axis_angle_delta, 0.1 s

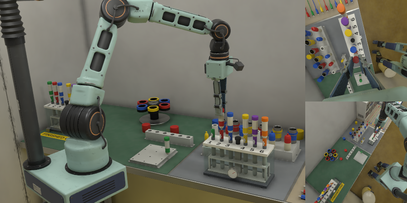R 500 -153 1119, 0 0 -100, -96 -27 0, 20. Base. Camera -589 -1055 1640, 62 72 -32, 74 -67 -7

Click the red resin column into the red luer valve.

position: 0.0 0.0 -0.9; rotation: -0.91 -0.40 0.06 0.3; gripper: 0.0
base: 0.0 0.0 0.0
